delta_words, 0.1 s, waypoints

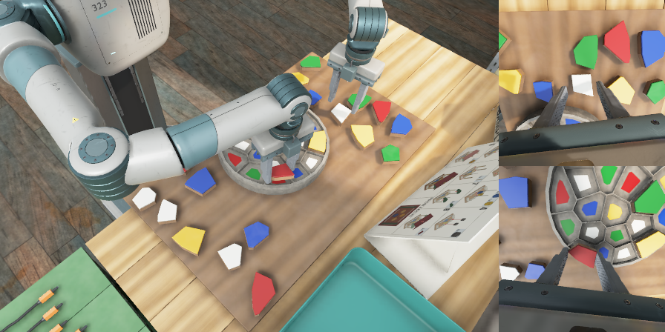R 70 786 484, 0 100 0, 86 0 51, 58. L 262 806 721, 0 100 1, 80 0 -60, 62. Base. Camera 879, 0 84 54, 100 0 0

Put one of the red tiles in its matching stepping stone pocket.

R left 1 down 6 away 1 close 10 L down 8 tipaway 0 B500500500
